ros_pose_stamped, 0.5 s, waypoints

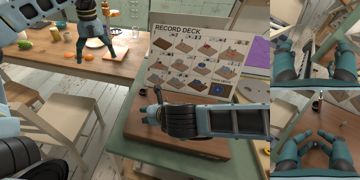R 414 113 72, 47 43 -77, 67 -74 0, 11, tips 19 -14 131, 19 14 131, -19 15 131, -19 -13 131. L 468 380 214, -1 1 -100, 71 -70 -1, 112, tips 19 66 131, 19 -66 131, -19 -66 131, -19 66 131. Base. Camera 126 38 492, 62 31 -72, 45 -89 0
right_pose: {position: {x: 0.4141, y: 0.1133, z: 0.0721}, orientation: {x: -0.876, y: -0.339, z: -0.319, w: 0.124}}
right_gripper: {position: 0.0112}
right_thumb: {thumb_x: 0.0186, thumb_y: -0.0138, thumb_z: 0.1308}
right_index: {index_x: 0.0186, index_y: 0.0136, index_z: 0.1309}
right_middle: {middle_x: -0.0186, middle_y: 0.0148, middle_z: 0.1310}
right_ring: {ring_x: -0.0186, ring_y: -0.0132, ring_z: 0.1305}
left_pose: {position: {x: 0.4680, y: 0.3798, z: 0.2141}, orientation: {x: -0.923, y: -0.385, z: 0.001, w: 0.003}}
left_gripper: {position: 0.1117}
left_thumb: {thumb_x: 0.0186, thumb_y: 0.0661, thumb_z: 0.1310}
left_index: {index_x: 0.0186, index_y: -0.0661, index_z: 0.1310}
left_middle: {middle_x: -0.0186, middle_y: -0.0661, middle_z: 0.1310}
left_ring: {ring_x: -0.0186, ring_y: 0.0661, ring_z: 0.1310}
base: {forward: 0.0000, left: 0.0000, turn_left: 0.000}

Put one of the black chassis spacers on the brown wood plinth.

right_pose: {position: {x: 0.4145, y: 0.1138, z: 0.0722}, orientation: {x: -0.876, y: -0.338, z: -0.319, w: 0.125}}
right_gripper: {position: 0.0293}
right_thumb: {thumb_x: 0.0186, thumb_y: -0.0228, thumb_z: 0.1308}
right_index: {index_x: 0.0186, index_y: 0.0226, index_z: 0.1309}
right_middle: {middle_x: -0.0186, middle_y: 0.0156, middle_z: 0.1281}
right_ring: {ring_x: -0.0186, ring_y: -0.0168, ring_z: 0.1288}
left_pose: {position: {x: 0.4682, y: 0.3797, z: 0.2139}, orientation: {x: -0.925, y: -0.381, z: 0.001, w: 0.000}}
left_index: {index_x: 0.0186, index_y: -0.0662, index_z: 0.1310}
base: {forward: 0.0001, left: -0.0002, turn_left: 0.001}
